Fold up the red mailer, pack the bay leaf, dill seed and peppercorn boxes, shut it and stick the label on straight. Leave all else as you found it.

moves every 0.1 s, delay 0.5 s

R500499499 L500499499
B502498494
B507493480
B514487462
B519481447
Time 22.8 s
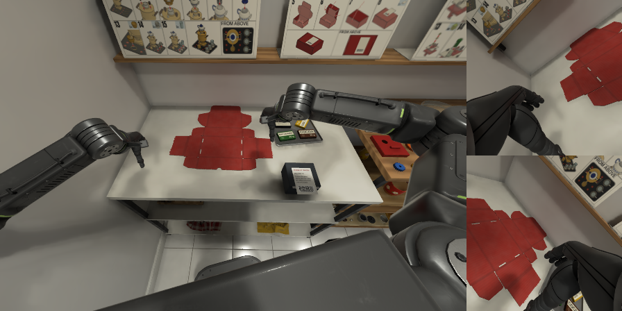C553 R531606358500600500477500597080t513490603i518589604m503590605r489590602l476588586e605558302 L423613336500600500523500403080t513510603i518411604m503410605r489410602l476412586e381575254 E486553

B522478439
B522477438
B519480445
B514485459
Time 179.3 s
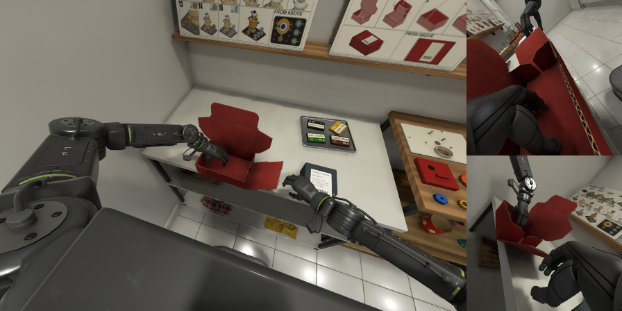C555 R551647313478590538454456577026t512520604i517559605m504559606r490559602l477561592e617592225 L481658349501600500400501507049t513491605i518430605m503430605r490429602l477428592e409577314 E518555

hold
hold
R498501503 Lt498492501
Lm499500500
hold
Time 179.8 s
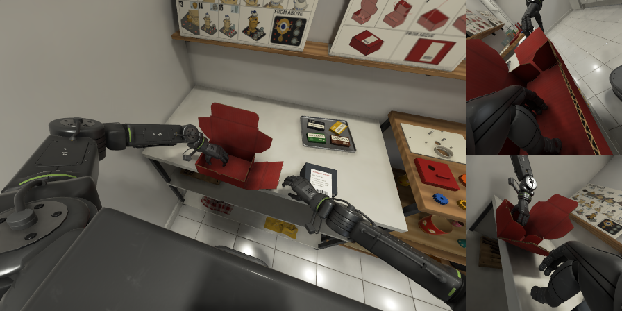C555 R551647312479590538454456577026t512520604i517559605m504559606r490559602l477561592e616593225 L481659349501600500400501507049t513491604i518430605m504430605r490429602l477428592e410577314 E518555

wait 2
R495504504502494502500t500495500i500505500m500505499r500505500l500505500
R491506506503489503500t500489500i500511500m500510499r500511500l500510500
R488503509503484503500t500487500i500512500m500512499r500512500l501511500
R489496509502481502500i500509500m500509500r500509500
R490489510501480501500
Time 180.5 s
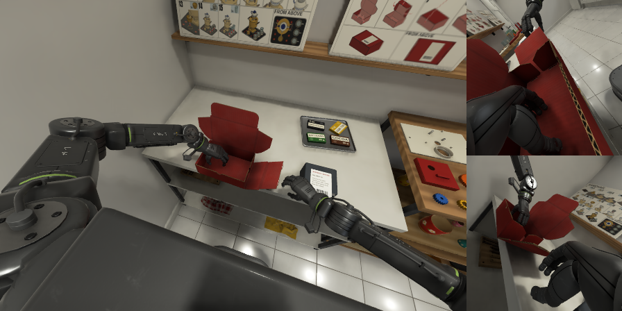C555 R551647313479590538454456577026t512520604i517559605m504559606r490559602l477561592e616593225 L481658349501600500400501507049t513491605i518430605m503430605r490429602l477428592e409577314 E518555

R491485510500481501500l500502500
R487480511500483500500
R482475512500487500500 Lt498492500
R475473513500491500500
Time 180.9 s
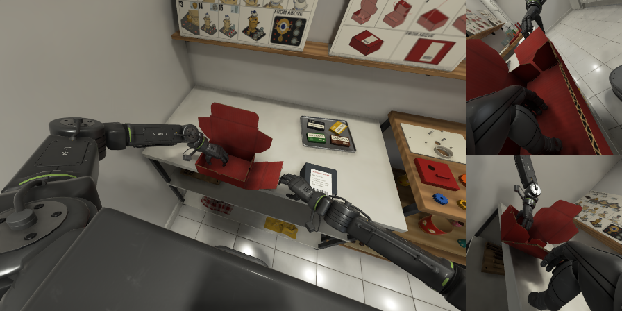C555 R548648315471588538446452569049t512508604i517570605m504570605r490571602l477572592e617591231 L481658349501600501400500507049t513491605i518430605m503430605r490429602l477428592e409577314 E518555

R471473513l500501500
R468475513500498501500
R467478513
R468483512 Lt498492500
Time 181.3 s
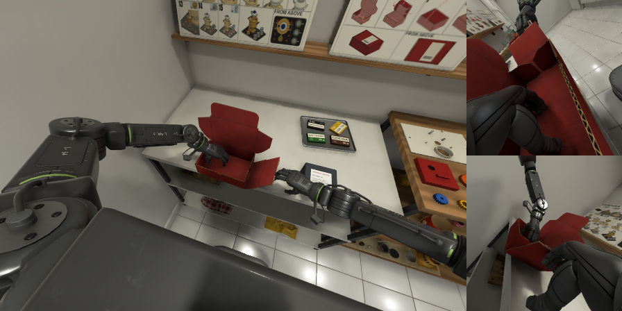C555 R544643317464587533434451557053t512506604i517572605m504572605r490572602l477574592e619580243 L481658349500600500400500507049t513491605i518430605m503430605r490429602l477428592e409577314 E518555

R469487512500500501500
R469492512
R469496512501500501500
R470503512501500501500
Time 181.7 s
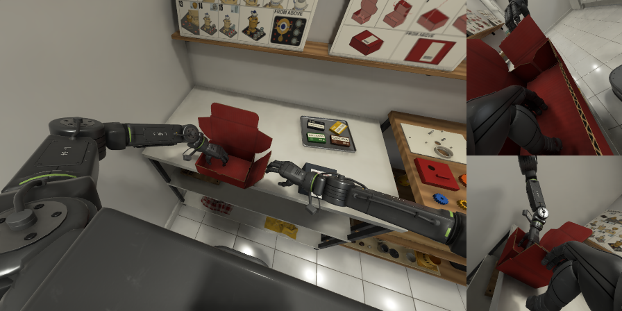C555 R535635321462587531432451555053t512506604i517572605m504572605r490572602l477575592e618577251 L481658349500600500400500507049t513491605i518430605m503430605r490429602l477428592e410576314 E518555

R470509512502500502500
R471516511502500502500
R472520511502500503500
R476524510503500503500i501501500 Lt498493500
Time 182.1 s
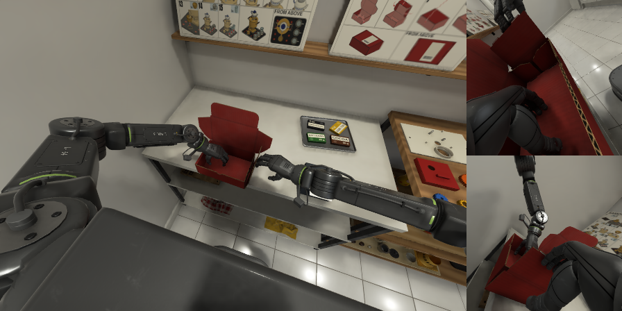C555 R526631325461587531433450555053t512506604i517571605m504572605r490572602l477575592e614578258 L481659349500600500400500507049t513491605i518430605m503430605r490429602l477428592e410576314 E518555

R480526508503500504500
R485527506503500504500
R490526504503500503500
R494520503
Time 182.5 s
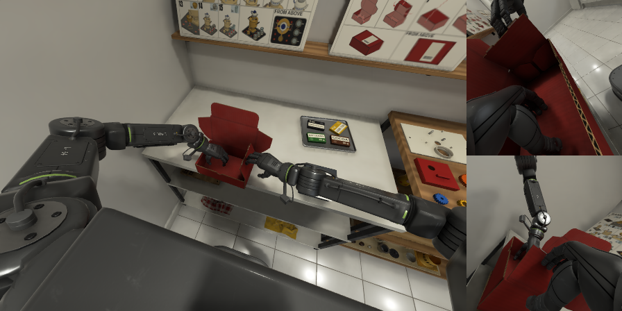C555 R517635328459585533433448553053t512506604i517572605m504572605r490572602l477575592e608586261 L481659349500600500400500507049t514491605i518430605m503430605r490429602l477428592e410577314 E518555

hold
hold
R499503501
Rt501501501
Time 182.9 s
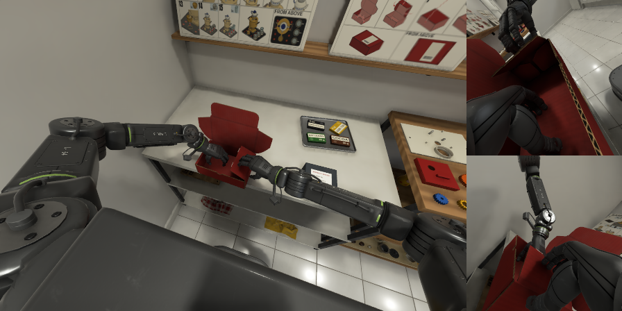C555 R512642330456582535436443552054t512506604i518573605m503572605r490572602l477575592e601596260 L481659349500600500400500507049t514491605i518430605m503430605r490429602l477428592e410577314 E518555

Ri499499500m500499501
hold
Ri499496500m500497500r500497500l500498500
R499504502497497497500t500499500i500494500m500499500r500495500l500496500
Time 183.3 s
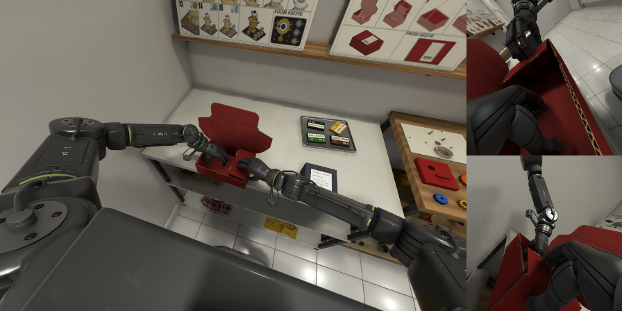C555 R511645330455582536436442551054t512506604i518573605m504573605r490572602l477575592e600598259 L481659349501600500400501507049t514491604i518430605m503430605r490429602l477428592e410577314 E518555

R498506503495494494500l500497500
R498508504491492489500t501507500i500497500m500498500r500496500l499497499
R499508505489491485500t501509500
R500506505489492484500t501509500m500498500r500498500l499499498
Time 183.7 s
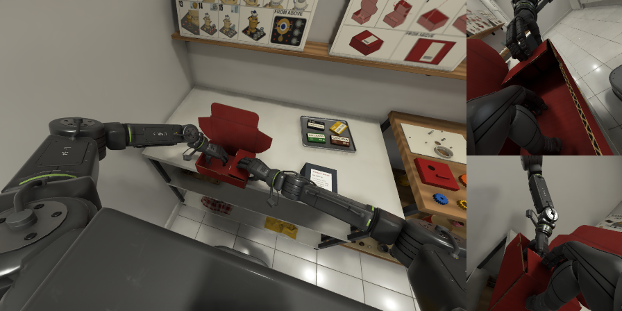C555 R511645330455582536436442551054t512506605i517572605m504573606r490572602l477574592e600598259 L481659349501600500400501507049t514491604i518430605m503430605r490429602l477428592e410577314 E518555

R501505505490493485500i500498500m500498500l500499499
R501505505492495486500t500507500i500497500m500497500l500498500
R501505505492495487500t499507500i500496500m500497500l500497500
R501505504491494485500t499507499i500495499m500496499r500499500l500497500
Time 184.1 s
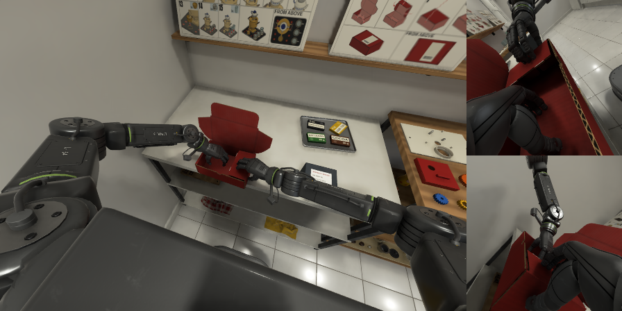C555 R510647331460587528428451550050t512507605i517569605m503571605r490567602l477567593e599589268 L481659349500600500400500507049t513491604i518430605m503430605r490429602l477428592e409577314 E518555

R502506504490493483500t499507499i500496500r500498500l500497500
R503507504490494482500t499507499i500496500m500496500l500497500
R503507503491496483500i500496500r500498500
R504507502493498485500t499505499i500495499m500497500r500497500l500498500
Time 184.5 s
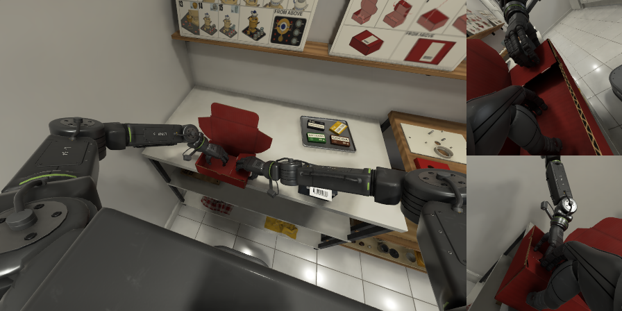C555 R511648331472594517419467548044t514511605i517566605m503569605r490566602l477566592e595574280 L481659349501600500400501507049t513491604i518430605m503430605r490429602l477428592e410577314 E518555

R504507502494500487500t499505500i500495500m500496500l500497500
R504508502496500490500i500495500m500496500r500499500
R504508501497499493500t500504500r500499500l500497500
R504508498496495497500t500505500i500496500m500497500l500497500 Lt498494500
